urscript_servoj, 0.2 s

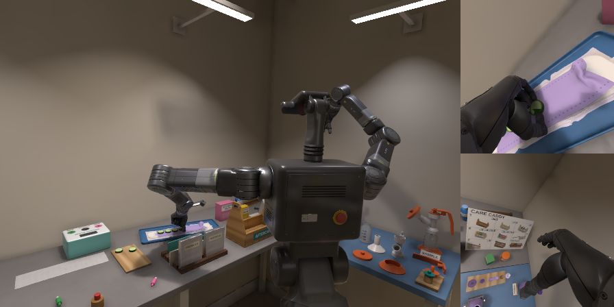R joints 123 44 -70 75 -97 106 -150, 482 -292 562, 0 0 -100, 100 0 0, 96, tips 15 -12 123, 21 106 124, 4 106 125, -13 107 122, -28 104 102. L joints 86 67 -119 87 45 -33 72, 503 466 10, 2 0 -100, -95 -30 -2, 17, tips 17 -23 107, 17 -66 108, 6 -43 73, -9 -40 65, -21 -39 59. Torso joints 373. Base. Camera -797 386 597, 98 -13 -13, -13 -99 3
servoj([2.1553, 0.7683, -1.2283, 1.3150, -1.6908, 1.8471, -2.6172]) # right
rq_move(0) # right
set_thumb([0.015, -0.012, 0.123]) # right
set_index([0.021, 0.106, 0.124]) # right
set_middle([0.004, 0.106, 0.125]) # right
set_ring([-0.013, 0.107, 0.122]) # right
set_little([-0.028, 0.104, 0.102]) # right
servoj([1.4926, 1.1739, -2.0847, 1.5257, 0.7875, -0.5698, 1.2502]) # left
rq_move(211) # left
set_thumb([0.017, -0.023, 0.107]) # left
set_index([0.017, -0.066, 0.108]) # left
set_middle([0.006, -0.043, 0.073]) # left
set_ring([-0.009, -0.040, 0.065]) # left
set_little([-0.021, -0.039, 0.059]) # left
set_torso([0.373])
set_base([0.000, 0.000, 0.0000])

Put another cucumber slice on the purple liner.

servoj([1.5184, 1.1971, -2.0830, 1.5501, 0.8108, -0.5875, 1.2181]) # left
rq_move(184) # left
set_thumb([0.016, -0.017, 0.107]) # left
set_index([0.016, -0.076, 0.108]) # left
set_middle([0.006, -0.043, 0.074]) # left
set_ring([-0.010, -0.040, 0.066]) # left
set_base([0.000, 0.000, -0.0001])
